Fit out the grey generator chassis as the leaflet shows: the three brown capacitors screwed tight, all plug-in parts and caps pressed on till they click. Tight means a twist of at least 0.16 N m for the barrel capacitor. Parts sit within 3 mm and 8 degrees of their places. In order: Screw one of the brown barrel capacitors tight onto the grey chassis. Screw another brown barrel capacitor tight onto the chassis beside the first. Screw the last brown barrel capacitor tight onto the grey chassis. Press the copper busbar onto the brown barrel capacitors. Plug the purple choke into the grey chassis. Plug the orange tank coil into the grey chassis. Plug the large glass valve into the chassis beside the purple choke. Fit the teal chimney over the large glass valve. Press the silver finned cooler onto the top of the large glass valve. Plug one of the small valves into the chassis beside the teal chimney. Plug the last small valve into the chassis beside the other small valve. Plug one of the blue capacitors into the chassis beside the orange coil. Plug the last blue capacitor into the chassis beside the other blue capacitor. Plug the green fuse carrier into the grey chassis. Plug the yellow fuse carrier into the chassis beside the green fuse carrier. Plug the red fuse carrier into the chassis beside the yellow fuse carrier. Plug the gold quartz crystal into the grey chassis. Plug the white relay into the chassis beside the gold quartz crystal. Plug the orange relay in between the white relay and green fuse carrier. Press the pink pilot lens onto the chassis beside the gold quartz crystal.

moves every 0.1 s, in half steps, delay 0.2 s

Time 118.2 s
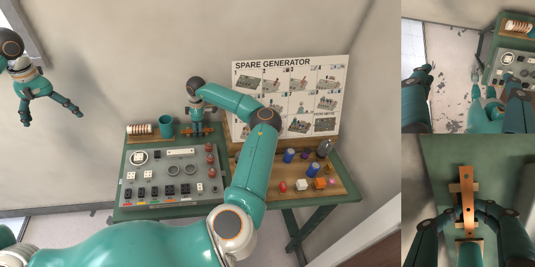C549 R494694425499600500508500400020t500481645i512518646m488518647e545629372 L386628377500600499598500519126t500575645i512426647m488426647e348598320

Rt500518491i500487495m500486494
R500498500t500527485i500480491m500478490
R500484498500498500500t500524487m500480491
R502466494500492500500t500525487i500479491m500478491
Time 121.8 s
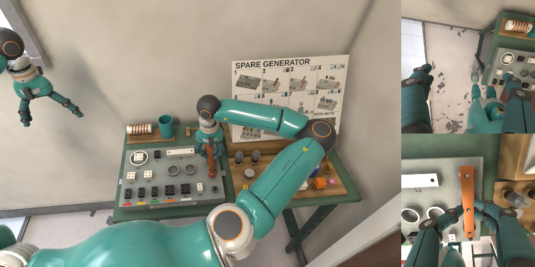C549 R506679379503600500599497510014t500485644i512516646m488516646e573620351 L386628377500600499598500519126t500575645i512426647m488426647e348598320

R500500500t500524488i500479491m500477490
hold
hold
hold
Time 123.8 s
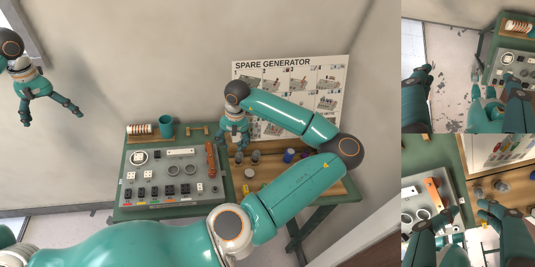C549 R528666381502600500599498487032t500475645i512524646m488525647e583618337 L386628377500600499598500519126t500575645i512426647m488426647e348598320

R626506514502536500500
R626510514500536500500
R624514514500536500500e512504460
R618514514502534500500
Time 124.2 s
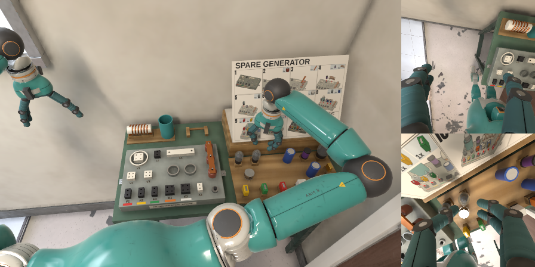C549 R560667384501600501591500458033t500474646i512524646m488525647e591617317 L386628377500600499598500519126t500575645i512426647m488426647e348598320

R606514512502530500500
R596514510500528500500
R584514510500524500500
R572516510502520500500
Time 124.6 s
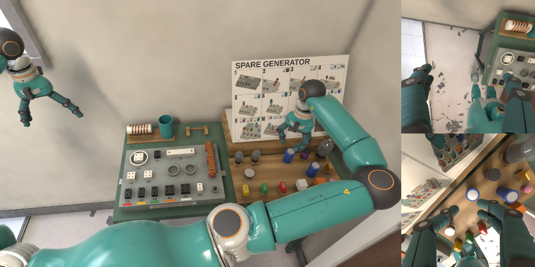C549 R581670387500600501579501439033t500474646i512524646m488525647e592618313 L386628377500600499598500519126t500575645i512426647m488426647e348598320

R554522506502516500500
R540526504500512500500
R528524504500508498500
R516518504502506498500
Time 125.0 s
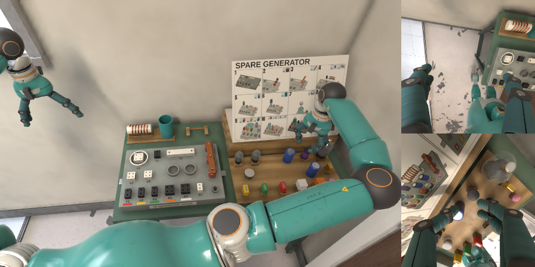C549 R596674388499600502570502428033t500474646i512524646m488525647e592618313 L386628377500600499598500519126t500575645i512426647m488426647e348598320

R508510502
R502504500500500500500
R500500500
hold
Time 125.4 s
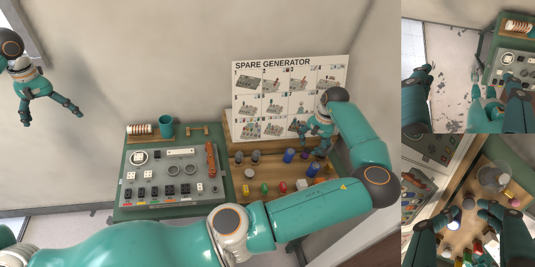C549 R599678389500600502567502426033t500474646i512524646m488525647e592618314 L386628377500600499598500519126t500575645i512426647m488426647e348598320

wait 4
R500520500
R500536502
R500534502
R500524502
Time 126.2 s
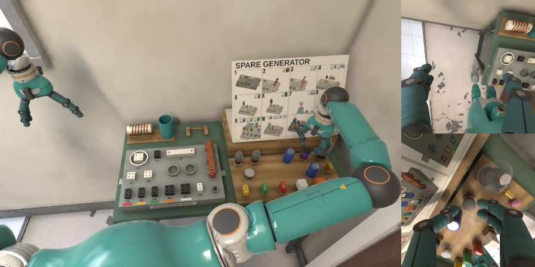C549 R599680389500600502567501426033t500474646i512524646m488525647e592618314 L386628377500600499598500519126t500575645i512426647m488426647e348598320

R500512500
hold
R500500500
hold
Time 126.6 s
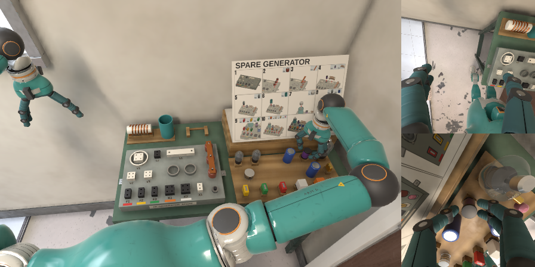C549 R599685389500600502568501426033t500474646i512524646m488525647e592618315 L386628377500600499598500519126t500575645i512426647m488426647e348598320

Rt500505500i500497501m500496500
Rt500511500i500490501m500489500
Rt500509497i500494498m500493498
Rt500503500i500497500m500498500
Rt500504499i500496499m500497499
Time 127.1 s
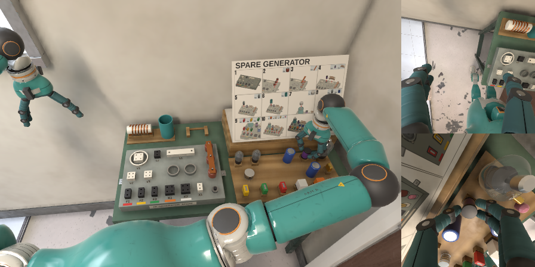C549 R599685389500600502568501426019t500482646i512518647m488518647e592618315 L386628377500600499598500519126t500575645i512426647m488426647e348598320

Rt500517494i500486496m500487496
Rt500528485i500477490m500477490
Rt500532481i500474488m500474488
R500496500
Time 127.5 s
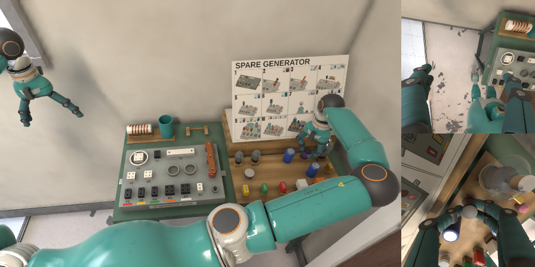C549 R599685389500600502568501426015t500485645i512517646m488516646e592618315 L386628377500600499598500519126t500575645i512426647m488426647e348598320

R500482500i500474488
R498464500t500529483
R488448500
R476436500498500500500
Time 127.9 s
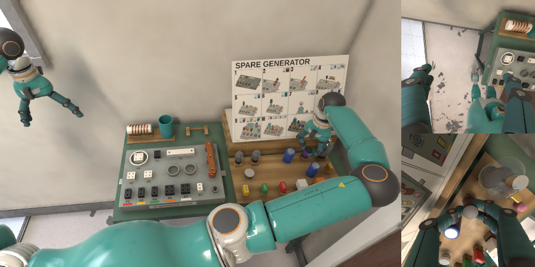C549 R599681389500600502568501426014t500486644i512517646m488516646e592618314 L386628377500600499598500519126t500575645i512426647m488426647e348598320

R456430500e500504504
R432432500
R406450500
R384470498
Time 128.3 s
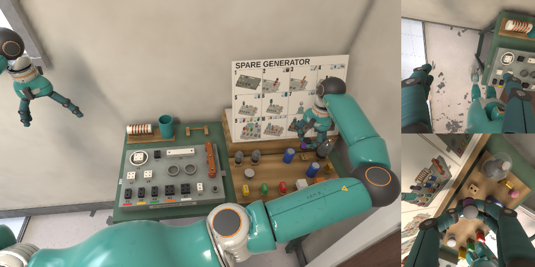C549 R592668389500600502568501426014t500486644i512517646m488516646e591618315 L386628377500600499598500519126t500575645i512426647m488426647e348598320

R376480498
R374482498
R374484498
R372488498
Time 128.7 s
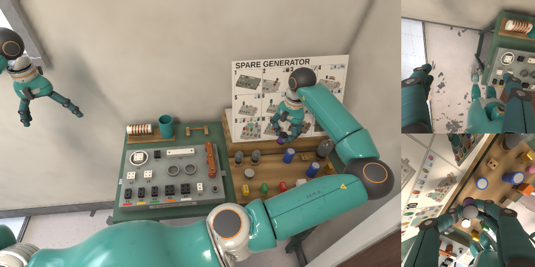C549 R567661389500600501568501426014t500486644i512517646m488516646e590618319 L386628377500600499598500519126t500575645i512426647m488426647e348598320

R372492498
R374496500e464492568
R372498498e456490572
R370498498
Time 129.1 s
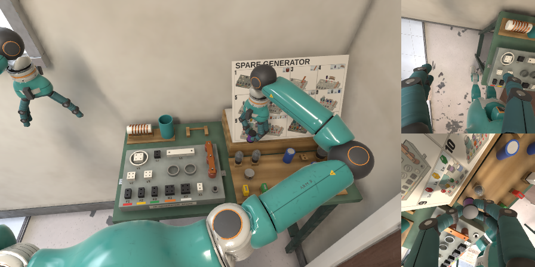C549 R539659389500600501568501426014t500486644i512517646m488516646e586618331 L386628377500600499598500519126t500575645i512426647m488426647e348598320

R372500498
R374500500
R374508498e420494574
R374514498e414494568
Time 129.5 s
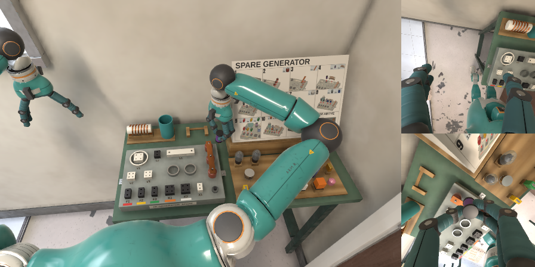C549 R507659388500600500568500426014t500486644i512517646m488516646e570616353 L386628377500600499598500519126t500575645i512426647m488426647e348598320

R376518498e410500562
R382520498e408502554
R392518498e414500542
R402516498
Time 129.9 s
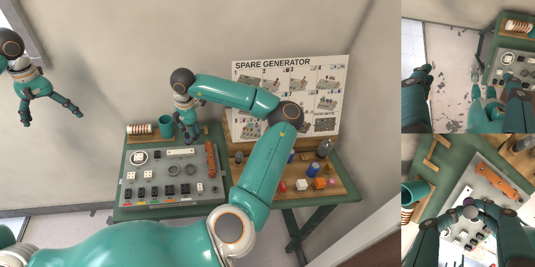C549 R480663388500600500568500426014t500486644i512517646m488516646e550616367 L386628377500600499598500519126t500575645i512426647m488426647e348598320

R416514498
R430512500
R446518500
R462524500t500529484i500473487m500474488
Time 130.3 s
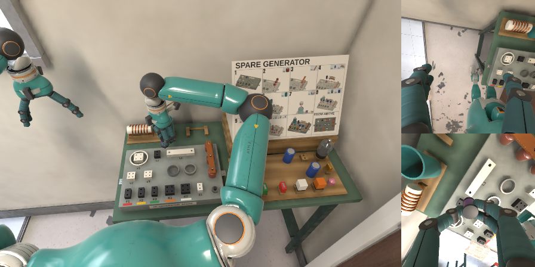C549 R462665388499600500568500426014t500486644i512517646m488516646e536616372 L386628377500600499598500519126t500575645i512426647m488426647e348598320

R482524500
R496520500
R500512500
hold
